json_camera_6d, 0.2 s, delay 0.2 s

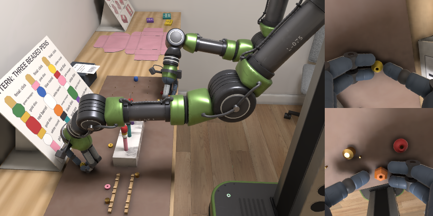R 28 -37 1203, 0 83 56, 28 -53 80, 24, tips 0 -21 129, 12 20 131, -12 20 131. L -241 176 895, -2 82 58, -90 -26 35, 11, tips 0 14 129, 12 -13 130, -12 -13 130. Base. Camera 666, 0 -82 -57
{"right": {"position": [0.028, -0.037, 1.203], "rotation": [-0.961, -0.156, 0.227, 0.276, -0.533, 0.800], "gripper": 0.024, "thumb": [0.000, -0.021, 0.129], "index": [0.012, 0.020, 0.131], "middle": [-0.012, 0.020, 0.131]}, "left": {"position": [-0.241, 0.176, 0.895], "rotation": [-0.439, 0.512, -0.739, -0.898, -0.264, 0.351], "gripper": 0.011, "thumb": [0.000, 0.014, 0.129], "index": [0.012, -0.013, 0.130], "middle": [-0.012, -0.013, 0.130]}, "base": [0.000, 0.000, 0.000]}

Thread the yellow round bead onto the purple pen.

{"right": {"position": [0.028, -0.037, 1.203], "rotation": [-0.961, -0.157, 0.227, 0.276, -0.534, 0.800], "gripper": 0.024, "thumb": [0.000, -0.021, 0.130], "index": [0.012, 0.020, 0.130], "middle": [-0.012, 0.020, 0.131]}, "left": {"position": [-0.241, 0.176, 0.895], "rotation": [-0.439, 0.512, -0.738, -0.898, -0.264, 0.351], "gripper": 0.003, "thumb": [0.000, 0.012, 0.129], "index": [0.012, -0.011, 0.130], "middle": [-0.012, -0.010, 0.131]}, "base": [0.000, 0.000, 0.000]}
